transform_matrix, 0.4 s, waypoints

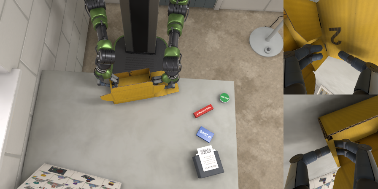R 490 -110 39, 31 33 -89, -12 94 31, 4, tips 0 -8 125, 12 10 129, -12 15 131. L 470 153 33, 18 -48 -86, 2 88 -48, 36, tips 0 27 130, 12 -27 131, -12 -26 131. Base. Camera 969 108 1435, -30 -3 -95, -8 100 -1
right matrix: -0.943 -0.115 0.313 0.490 -0.005 0.943 0.333 -0.110 -0.334 0.313 -0.889 0.039; gripper: 0.004; thumb: 0.000 -0.008 0.125; index: 0.012 0.010 0.129; middle: -0.012 0.015 0.131
left matrix: -0.984 0.024 0.178 0.470 -0.065 0.876 -0.478 0.153 -0.168 -0.482 -0.860 0.033; gripper: 0.036; thumb: 0.000 0.027 0.130; index: 0.012 -0.027 0.131; middle: -0.012 -0.026 0.131
base: 0.000 0.000 0.000

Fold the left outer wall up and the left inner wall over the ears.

right matrix: -0.947 -0.102 0.305 0.489 0.007 0.942 0.336 -0.109 -0.322 0.320 -0.891 0.031; gripper: 0.000; thumb: 0.000 0.005 0.116; index: 0.012 -0.002 0.122; middle: -0.012 -0.003 0.122
left matrix: -0.997 -0.039 0.063 0.488 -0.069 0.803 -0.591 0.233 -0.028 -0.594 -0.804 0.069; gripper: 0.047; thumb: 0.000 0.032 0.129; index: 0.012 -0.032 0.131; middle: -0.012 -0.031 0.130
